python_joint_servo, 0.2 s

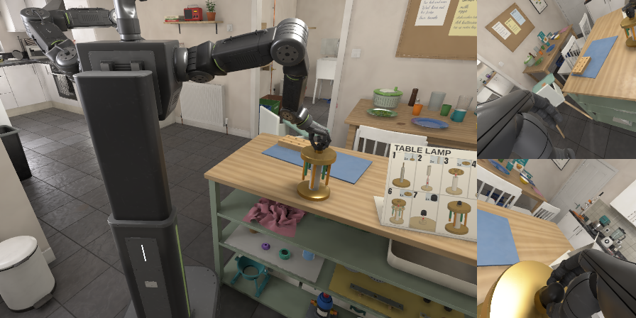R joints 56 123 -111 117 18 -53 132, 132 -656 1039, 1 -17 -99, 2 -99 17, 16, tips 6 25 103, 21 53 105, 4 54 105, -8 35 48, -18 34 44. L joints 129 50 -112 106 124 -55 -13, 481 122 1332, -1 -2 -100, -46 89 -1, 37, tips 12 -14 105, 19 -64 105, 5 -64 105, -8 -34 55, -18 -33 50. Torso joints 900. Base. Camera -842 -379 1476, 89 4 -45, 4 -100 -1
right.servo_j([0.969, 2.143, -1.940, 2.048, 0.322, -0.921, 2.300])
right.gripper.move(0.016)
right.move_thumb(0.006, 0.025, 0.103)
right.move_index(0.021, 0.053, 0.105)
right.move_middle(0.004, 0.054, 0.105)
right.move_ring(-0.008, 0.035, 0.048)
right.move_little(-0.018, 0.034, 0.044)
left.servo_j([2.247, 0.879, -1.963, 1.855, 2.169, -0.961, -0.232])
left.gripper.move(0.037)
left.move_thumb(0.012, -0.014, 0.105)
left.move_index(0.019, -0.064, 0.105)
left.move_middle(0.005, -0.064, 0.105)
left.move_ring(-0.008, -0.034, 0.055)
left.move_little(-0.018, -0.033, 0.050)
torso.move(0.900)
base.move(0.000, 0.000, 0.000)

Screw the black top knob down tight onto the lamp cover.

right.servo_j([0.972, 2.134, -1.936, 2.047, 0.341, -0.942, 2.308])
right.gripper.move(0.002)
right.move_thumb(0.021, 0.047, 0.095)
right.move_index(0.018, 0.041, 0.100)
right.move_middle(0.004, 0.042, 0.099)
right.move_ring(-0.009, 0.035, 0.048)
right.move_little(-0.018, 0.035, 0.043)
left.servo_j([2.248, 0.881, -1.962, 1.856, 2.169, -0.962, -0.232])
left.move_thumb(0.013, -0.014, 0.105)
left.move_index(0.020, -0.065, 0.105)
left.move_little(-0.018, -0.033, 0.049)
